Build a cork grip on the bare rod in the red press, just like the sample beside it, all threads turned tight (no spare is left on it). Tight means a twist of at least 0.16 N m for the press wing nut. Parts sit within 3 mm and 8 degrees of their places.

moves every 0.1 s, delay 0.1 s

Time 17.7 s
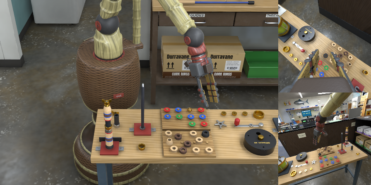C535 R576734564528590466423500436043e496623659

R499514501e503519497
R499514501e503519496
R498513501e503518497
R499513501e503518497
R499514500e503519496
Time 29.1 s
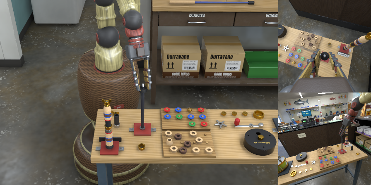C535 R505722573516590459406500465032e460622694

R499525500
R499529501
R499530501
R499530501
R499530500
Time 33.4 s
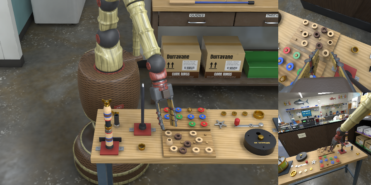C535 R533767564521590461412500453043e480637662

R500499494
R499498496
hold
hold
R499499501
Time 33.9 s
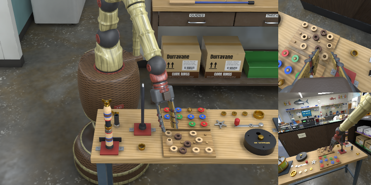C535 R534767561521590461412500453043e481638660

hold
R499502501
R499506502
R499511502
R499512501
R499510500
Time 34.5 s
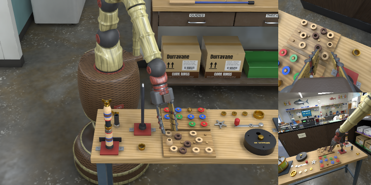C535 R534772562521590461412500453043e482640658

R498505501
R498502501
hold
hold
R499499500500500500480
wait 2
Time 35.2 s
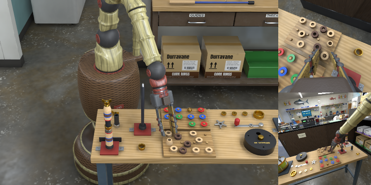C535 R534774562521590461412500453043e482640657

hold
hold
hold
hold
hold
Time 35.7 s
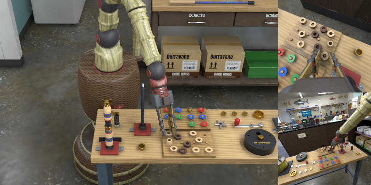C535 R534774562521590461412500453031e482640657

hold
R499499501500500500490
hold
hold
hold
hold
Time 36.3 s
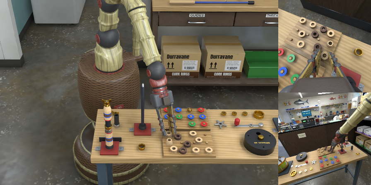C535 R534774562521590461412500453030e482640657

hold
hold
R499490501
R498480501
R496467501
R494460502500501500500
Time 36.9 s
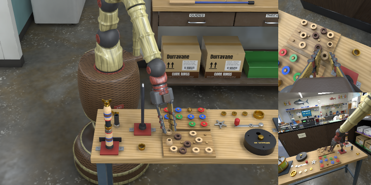C535 R533767562521590461412500453030e480637661

R492452503500502500500
R491449504500503500500
R490447504500503500500
R489447505501503500500
R489447504501503500500
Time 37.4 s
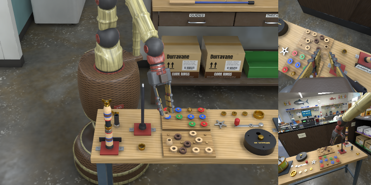C535 R529740564519589460410500457030e472628674

R488447505500503500500
R487448505500503500500
R485448506500503500500
R481452507501503500500
R476457509501503500500
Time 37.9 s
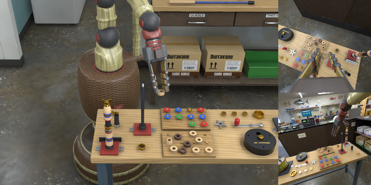C535 R521713567517590459408500462030e465623687

R473468511500502500500
R471481511
R474494510500501501500
R479502508500502501500
R485505506
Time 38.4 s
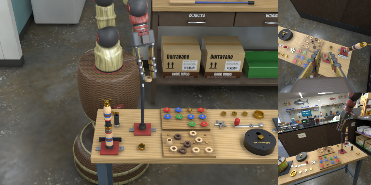C535 R508705572516590458406500465030e460621696

R489505504
R492503503
R495502502
R497500502
R498499501
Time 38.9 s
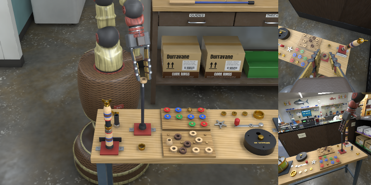C535 R505707573515590458406500465030e459621698

hold
hold
R498504502
R498510503
R498513502
R499513501
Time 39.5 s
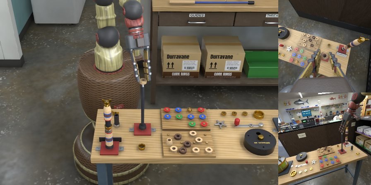C535 R504711573515590458406500465030e459621697

R499511500
R499509500
R499511501
R499514501
R499520501
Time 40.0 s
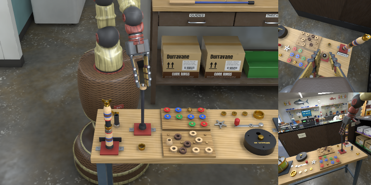C535 R504718573515590458406500465030e460622695

R499525501
R499529500
R499531501
R499532501
R499532501
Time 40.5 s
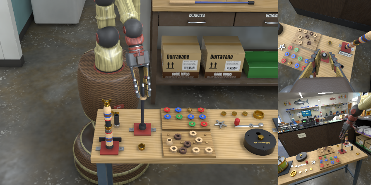C535 R504733573515590459406500465030e462624689

R499532501
R499533501
R499532500
R499532500
R499531501
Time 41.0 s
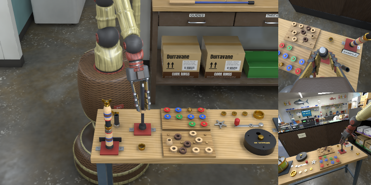C535 R505752573515590458406500465030e465628680

R499529501
R499525501
R499521501
R499515501
R499510501
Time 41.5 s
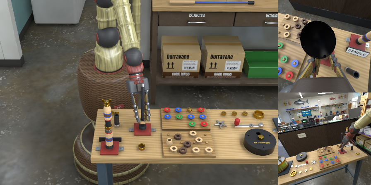C535 R505767573515590458406500465030e468632673

hold
hold
R498498501
hold
R499499500
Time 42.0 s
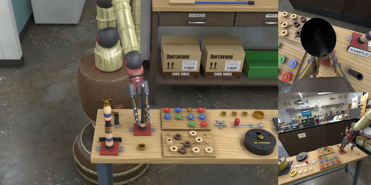C535 R504769573515590458406500465030e468632672

hold
hold
R499498501500500500514
hold
hold
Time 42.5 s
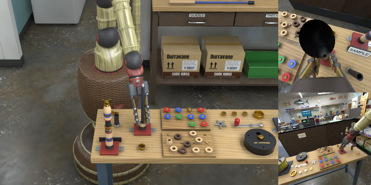C535 R504769573515590458406500465030e468632672

hold
hold
hold
hold
hold
R498498505
